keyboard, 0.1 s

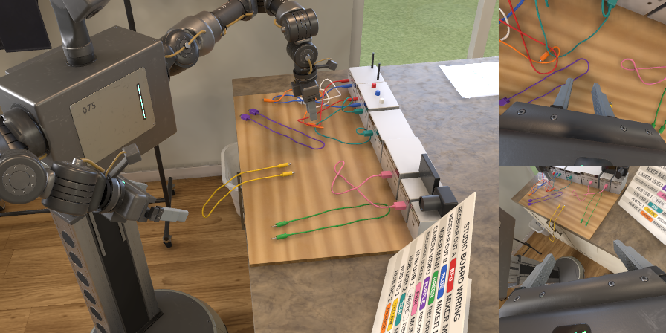R -208 671 763, 51 66 55, 73 0 -68, 110. L 138 887 1386, 15 99 2, 12 0 -99, 36. Base. Camera 1028, -4 62 79, 100 6 0

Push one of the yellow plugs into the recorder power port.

L> a3 f2 s6 j1 x6
